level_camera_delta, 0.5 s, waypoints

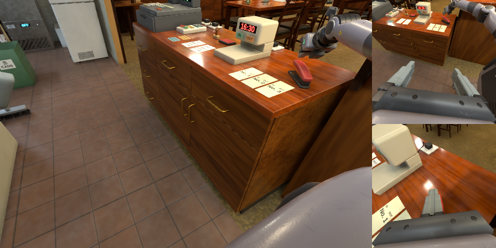R 451 249 727, 9 61 79, 99 -2 -10, 0. L -184 60 162, 52 57 64, 67 18 -72, 94. Camera 506, 0 64 77, 100 0 0

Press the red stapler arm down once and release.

R481476485500500500540 L500500500
